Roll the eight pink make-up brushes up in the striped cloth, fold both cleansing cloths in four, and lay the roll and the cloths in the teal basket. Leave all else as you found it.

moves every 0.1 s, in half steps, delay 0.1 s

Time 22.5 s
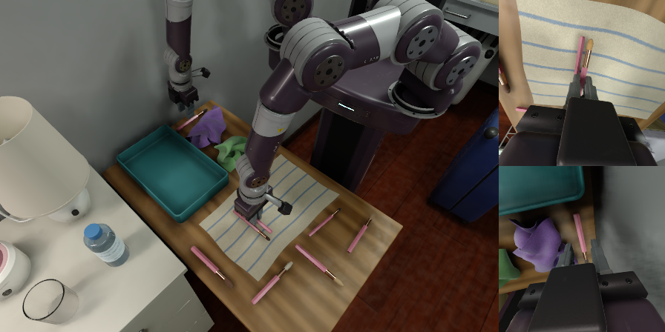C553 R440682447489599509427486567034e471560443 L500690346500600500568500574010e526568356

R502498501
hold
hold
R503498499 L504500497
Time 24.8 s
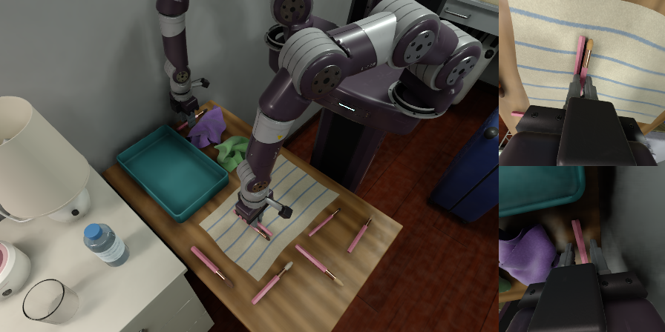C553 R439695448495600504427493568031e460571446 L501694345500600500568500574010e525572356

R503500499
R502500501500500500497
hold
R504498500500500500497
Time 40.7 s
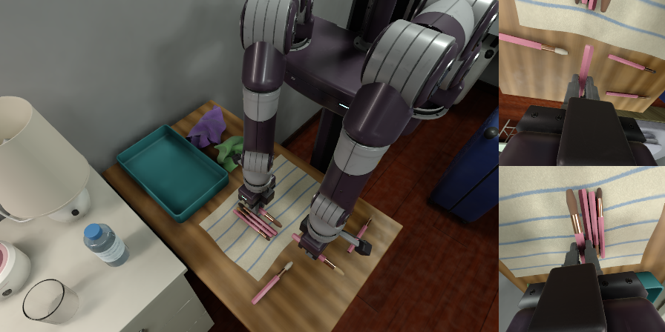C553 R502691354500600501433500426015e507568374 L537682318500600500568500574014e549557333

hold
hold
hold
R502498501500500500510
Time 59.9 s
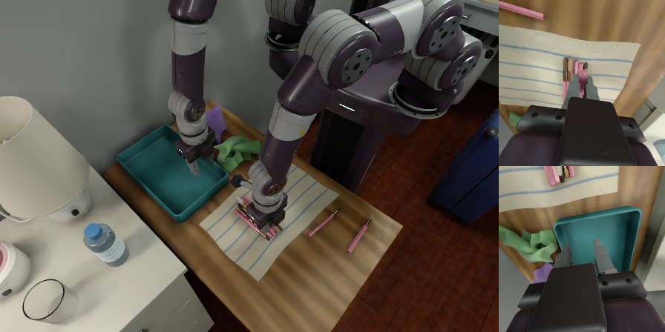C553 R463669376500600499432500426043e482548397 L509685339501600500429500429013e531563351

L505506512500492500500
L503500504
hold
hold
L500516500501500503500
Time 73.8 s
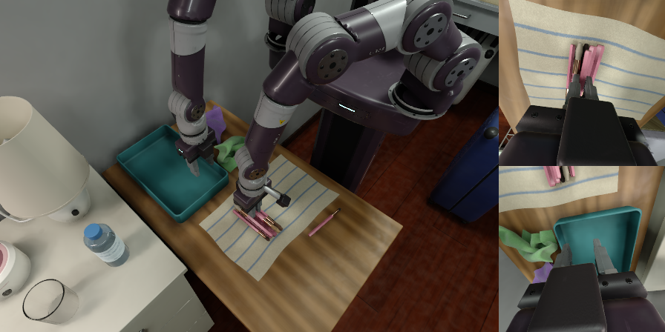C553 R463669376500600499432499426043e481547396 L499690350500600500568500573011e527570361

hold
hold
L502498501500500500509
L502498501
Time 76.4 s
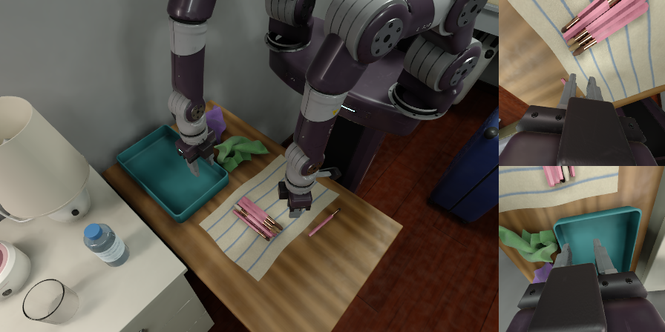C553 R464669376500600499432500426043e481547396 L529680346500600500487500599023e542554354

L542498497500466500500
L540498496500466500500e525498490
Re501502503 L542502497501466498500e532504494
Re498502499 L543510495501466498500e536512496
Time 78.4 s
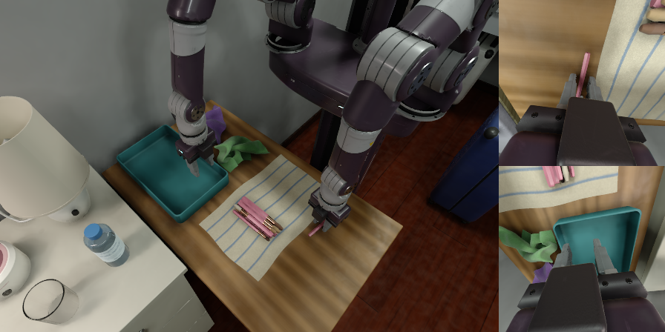C553 R464669376500600499432499426043e481547396 L548695344500600500436500577023e555569351

hold
hold
hold
hold
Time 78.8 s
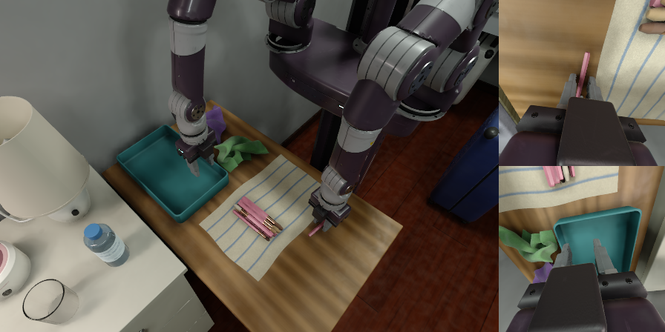C553 R464669376500600500432500426043e481547396 L548696344500600500436500577023e555569351

L501500503
hold
L502502501
L502504501
L502504501
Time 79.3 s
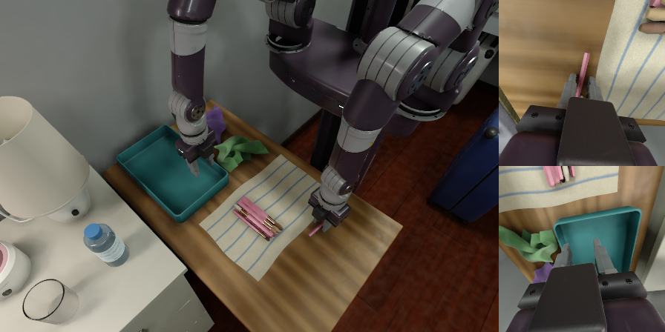C553 R464669376500600499432499426043e481547396 L548696344500600500436500577023e555570351

L502504501
L502504501
L502504501
L500504500
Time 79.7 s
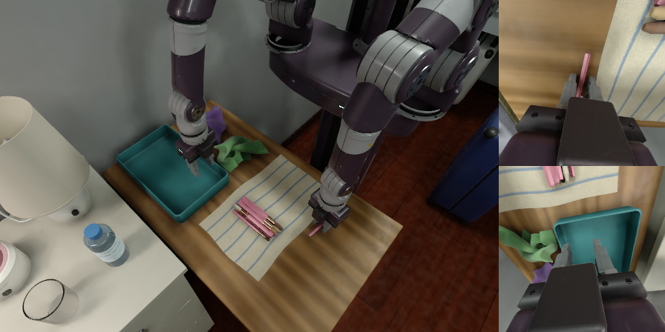C553 R464669376500600499432499426043e481547396 L548697344500600500436500577023e555570351

L502498501
hold
hold
hold
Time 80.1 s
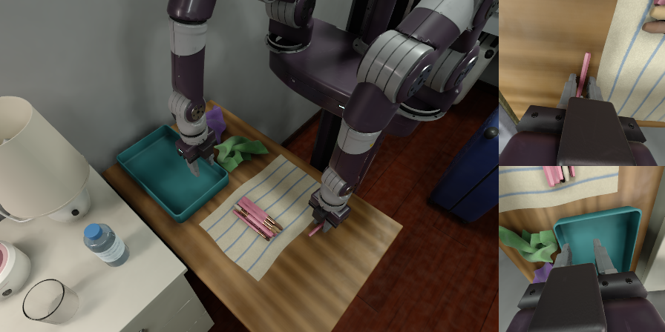C553 R463669376500600500432500426043e481547396 L548697344500600500436500577023e556570351

hold
hold
L499500502500500500496
hold
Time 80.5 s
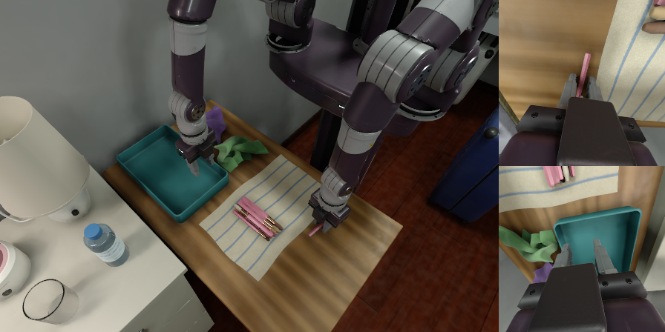C553 R464669376500600499432499426043e481547396 L548697344500600500436500577022e555570351

L502498501
hold
L502498501500500500496
hold
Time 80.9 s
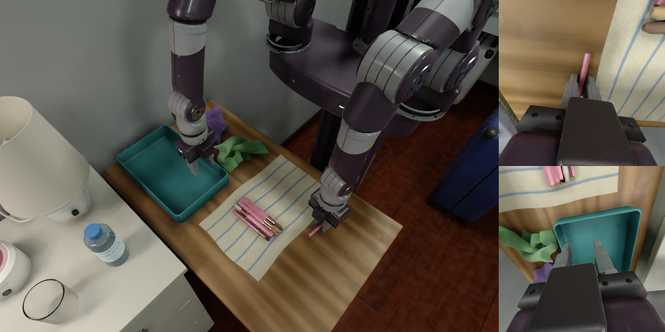C553 R464669376500600499432500426043e481547396 L548697344500600500436500577015e555570351

L500498500500500500496
hold
L502500501499500502497
hold
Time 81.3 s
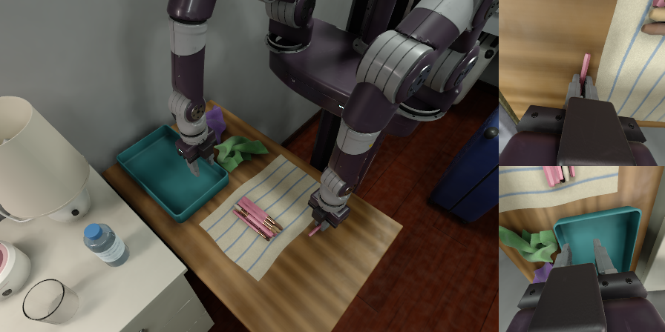C553 R464669376500600499432500426043e481547396 L548697344500600500436500577009e555570351

hold
hold
L501498503500500500497
hold
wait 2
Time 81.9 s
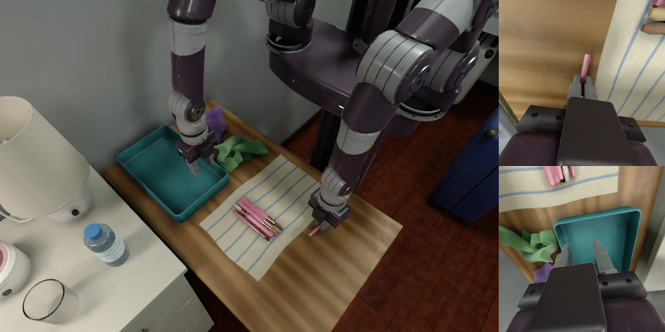C553 R464669376500600499432500426043e481547396 L548697344500600500436500577009e555570351

L502484501
L499468502500502500500
L490450502500508500500
Re499500502 L481444502500516500500e485446504
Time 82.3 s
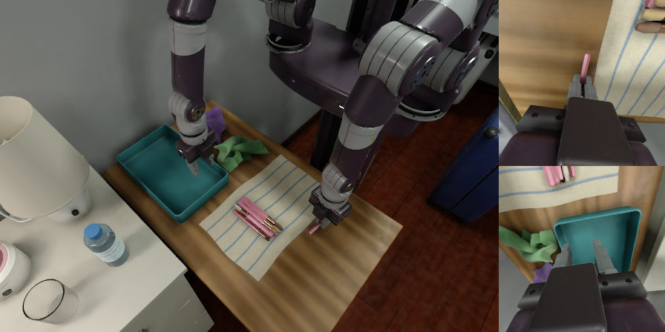C553 R464669376500600500432500426043e481547396 L547691344500600500438500578009e555564351

Re499502502 L472458502500524500500e473462500
Re499502502 L466480505501530498500e463482497
Re500502500 L462492505501534498500e461494498
Re500502500 L462494505500536500500e461496498
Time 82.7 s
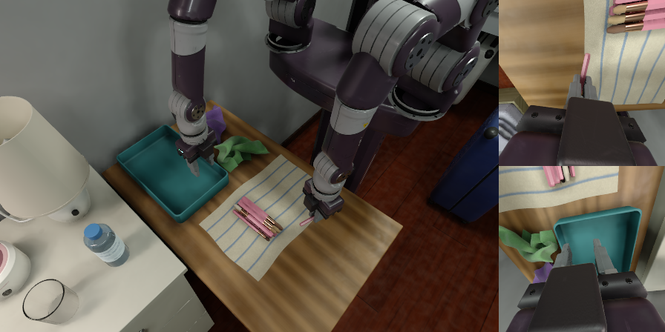C553 R463669376500600500432500426043e481547396 L539685345501600500459500591009e549558352

Re500504500 L464494504499536502500e461494498
Re502502501 L466494505500536500500e461496498
L463494506500534500500
L463494506500534500500
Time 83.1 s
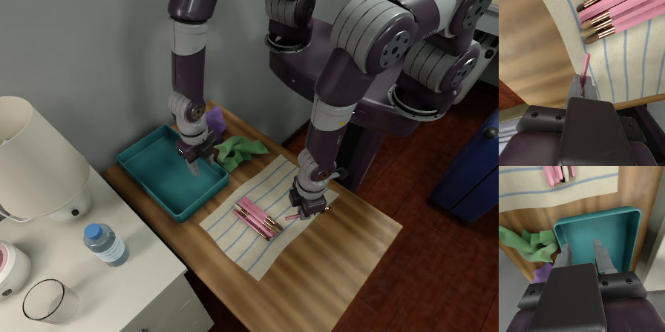C553 R464669376500600499432499426043e481547396 L532684346501600500481501598009e541557352

L463494506502534501500
Re500502500 L463494506501534503500e462494499
Re502502501 L464494504499536502500e468496502
L463494506500536500500e477498506
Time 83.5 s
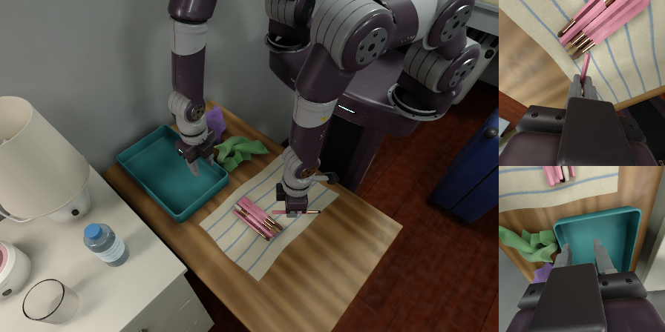C553 R463669376500600499432499426043e482548397 L523683347500600499508500600009e534556353

L463492506500534500500
L463492506502534501500
L462494503501534503500
L462494503499536502500
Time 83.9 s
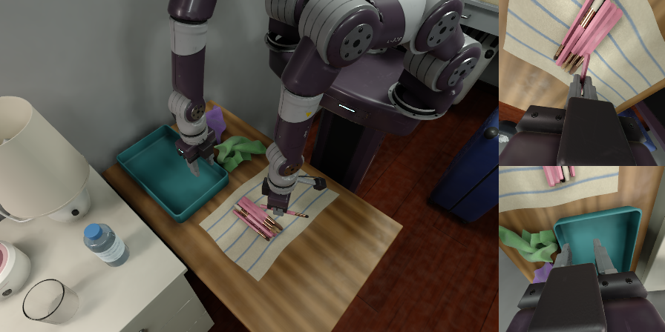C553 R464669376500600499432500426043e481547396 L515681348500600500533500594009e531556355

L462496505500536500500
L459500506500534500500
L454516506499534502500
L450532506501532503500
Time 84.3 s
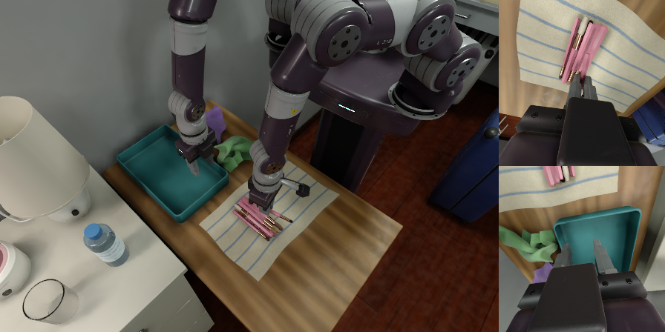C553 R464669376500600499432499426043e481547396 L504684349500600499559500580009e528559358

L459532506502526501500
L471524504500518500500
L487512503499508502500
hold
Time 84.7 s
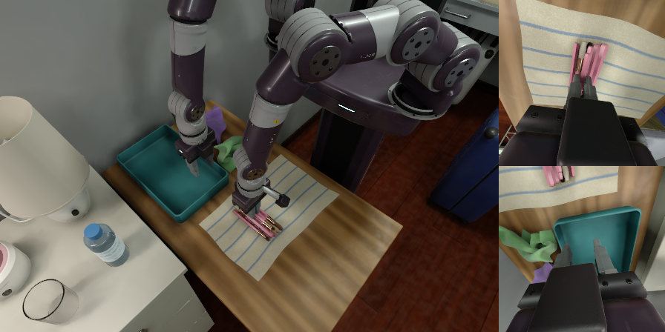C553 R463669376500600499432500426043e481547396 L499688349500600500568500573009e524566359

L502498501
hold
L502500501
L502508501
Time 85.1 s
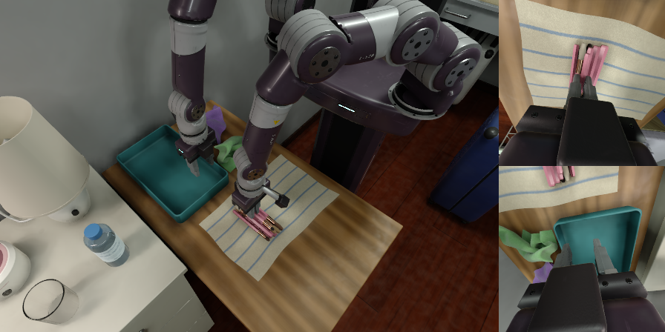C553 R463669376500600499432500426043e481547396 L498689349500600500568500573009e524566359

L502516501
L503512499
L503504499
hold
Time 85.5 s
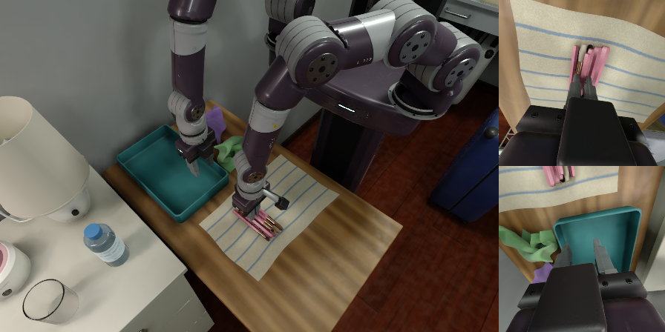C553 R463669376500600499432500426043e481547396 L499691349500600500568500574009e524569359

hold
L502498501500500500510
hold
hold
hold
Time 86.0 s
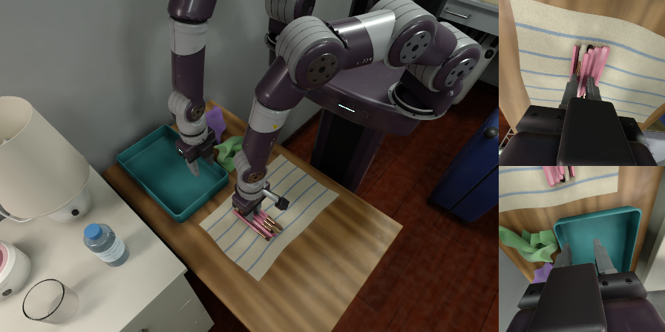C553 R463669376500600499432500426043e481547396 L499691349500600500568500574019e524569359

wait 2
R507500486 L502484501
R512504468500500500497 L502470496500500500504
R519508445 L502462479
R525514428 L504460457500500500510
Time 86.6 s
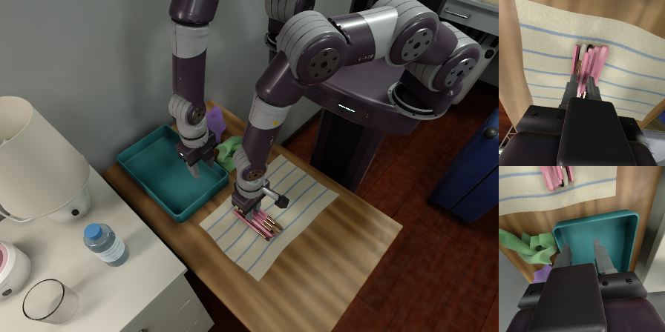C553 R465670371500600500432500426040e484550393 L498687349500600500568500574023e525564358

R527522420500500500500 L505474437
R528530418 L506490427500502500507
R527534420 L504498421
R524536425 L502502425500500500500
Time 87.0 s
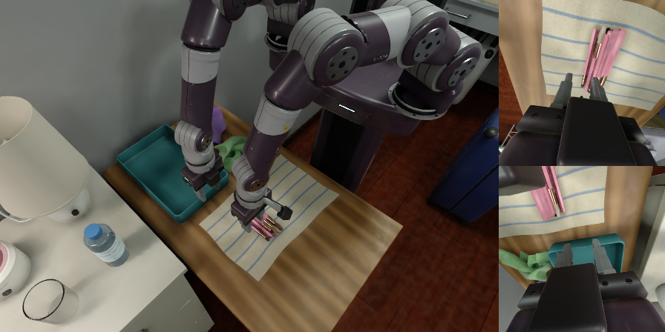C553 R471676352500600501432501426040e489560383 L499683332500600500568500573036e529564349

R521546437 L495518435
R515556452 L487536446
R507552472 L487538464
R502540492 L489528481499500502503
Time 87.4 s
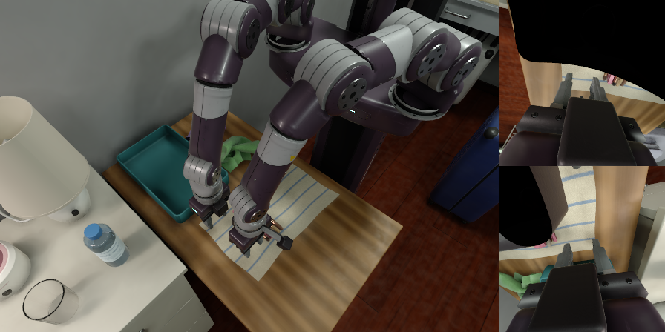C553 R474686341500600501432501426040e492573377 L497688321500600501568499573036e530573342

R502522501 L494514495
R501506503499500502500
hold
hold
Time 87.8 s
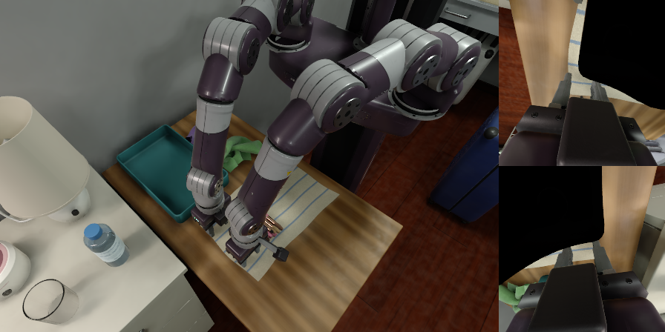C553 R474690340500600500432500427040e492576377 L496691319500600501568500573039e529576341

R502498501
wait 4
R501498503
L499498502
R501498503
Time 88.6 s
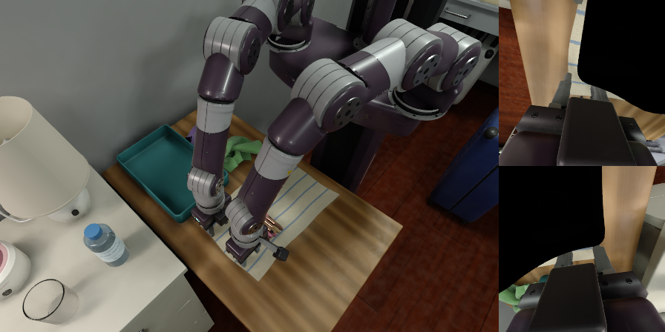C553 R474690340500600500432500426040e492576377 L496691319499600500568500573039e529576341

hold
hold
R501508503 L502508501
R501520503 L502520501498500499500
R501524503 L502524501499498497500
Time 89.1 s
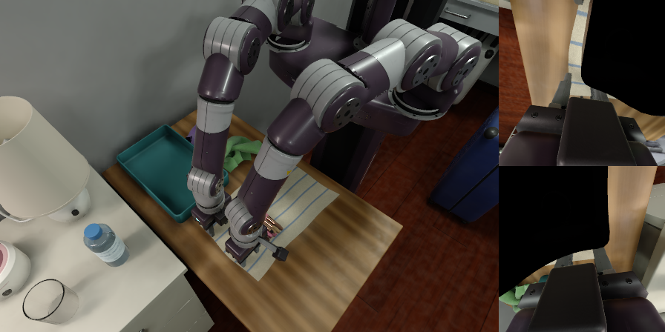C553 R474692341500600500432500426040e491578376 L496693319500600500568500573039e529578341

R501522503 L501522503
R503512504 L501512503
R504504502
R502498501498500499500
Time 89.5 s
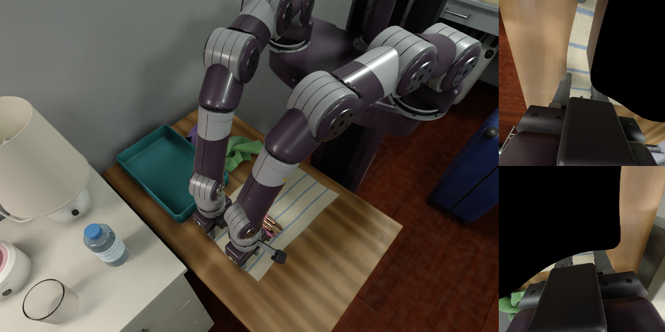C553 R474696341500600500432500426040e491581376 L496696319501600500568499574039e528581341

L502498501
hold
hold
R502500501 L502500501
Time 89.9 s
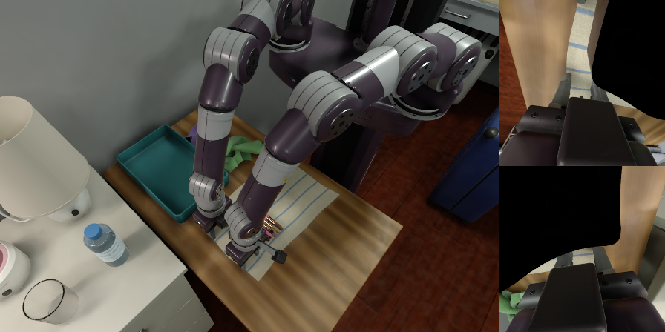C553 R474696341500600500432500426040e491581376 L496696319501600500568499574039e529581341

R502502501 L502502501
R502502501 L502504501
R501504503500500500497 L501504503500500500497
L501504503
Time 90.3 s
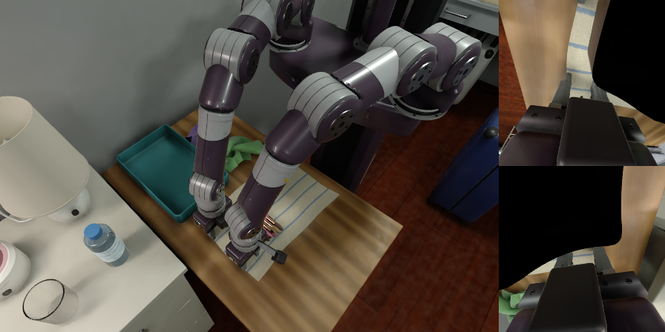C553 R474696341500600499432499426037e491581376 L496697319500600500568500574036e528582341

R501504503503500499493 L504504502500500500495
R503504504 L504504504
R505504507500500500496 L508504506501500498495
R507504508 L507504508
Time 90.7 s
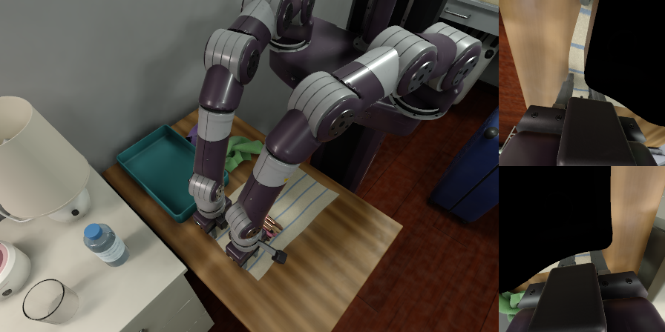C553 R474696341500600499432499426027e491581376 L496697319500600499568500574026e528581341

R508504511501500498494 L509504509501500498495
R506502510 L509504509
R507502508502500501496 L510504507501500498494
R507504508502500501500 L510504507
